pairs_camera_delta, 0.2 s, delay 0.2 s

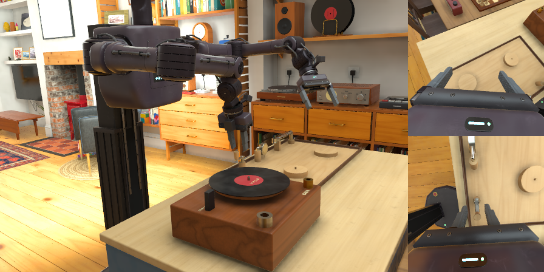R 123 34 1257, 19 89 41, 79 11 -60, 40. L 444 -120 1351, 24 88 -41, -95 12 -30, 110. Base. Camera 1202, -5 -97 -24

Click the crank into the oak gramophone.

R: position x=+2 y=+7 z=+3 | L: position x=+0 y=+0 z=+0 | base forward=+0 left=+0 turn_left=+0.0
